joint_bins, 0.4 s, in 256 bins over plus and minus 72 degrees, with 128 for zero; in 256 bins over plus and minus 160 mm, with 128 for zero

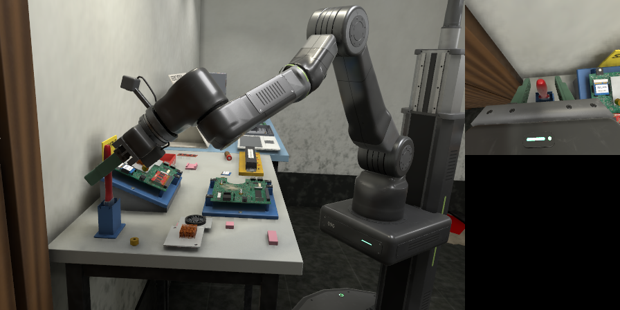R joints -10 52 60 -53 41 77, 844 -25 114, 64 -43 -64, -55 -83 0, 50. Torso joints 301. Camera 988 629 309, -53 -82 -24, -84 53 4

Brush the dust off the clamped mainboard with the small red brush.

128 128 128 128 128 128 0 128
